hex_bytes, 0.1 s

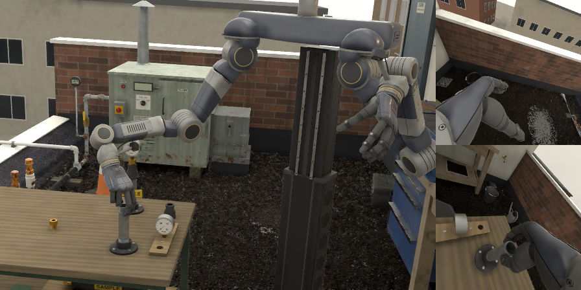R -256 668 1510, 0 100 0, 62 0 -78, 24, tips 15 28 124, 24 67 125, 6 68 125, -9 40 61, -21 40 55. L 332 314 1177, -75 66 -8, -27 -20 94, 96, tips 15 12 123, 21 -106 124, 4 -106 125, -13 -107 122, -28 -104 102. Base. Camera 803, 2 28 96, 100 -5 0

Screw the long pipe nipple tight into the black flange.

80A8027F481580AA79E727F47E680D80280C8007F680C8008017FF7DD800800800800800800800800800000800800800800800800800800800800800800800800800800800800
